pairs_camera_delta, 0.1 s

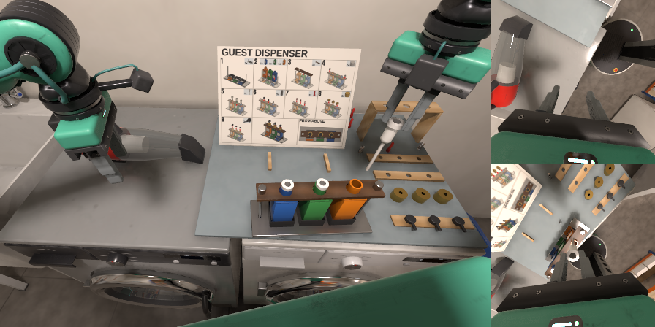R 260 -77 391, 1 65 76, 74 51 -44, 23. L -233 -1 417, 0 65 76, 22 74 -63, 54. Base. Camera 567, 0 -65 -76

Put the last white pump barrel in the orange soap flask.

R: position x=-20 y=+18 z=-7 rotation rx=-0.4 ry=-0.3 rz=+0.1 grip=-10 | L: position x=+0 y=+0 z=+0 | base forward=+0 left=+0 turn_left=+0.0
